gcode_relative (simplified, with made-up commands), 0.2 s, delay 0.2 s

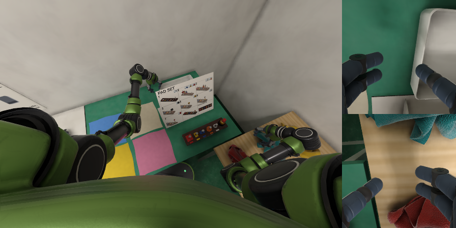R 375 -517 903, 0 -1 -100, -84 -54 0, 40, tips 0 -29 146, 12 28 147, -12 28 146. L 691 217 890, 7 -12 -99, 51 -85 14, 40, tips 0 29 146, 12 -27 146, -12 -28 146. Base. Head 8 62. Camera 98 8 1615, 46 7 -88, 14 -99 0

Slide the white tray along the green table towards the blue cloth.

T1 G91 G1 X0.0 Y-0.3 Z-0.2 A0.0 B0.0 C0.0 S40.3
T2 G91 G1 X2.7 Y-3.0 Z0.2 A-0.2 B-0.2 C-0.1 S40.3
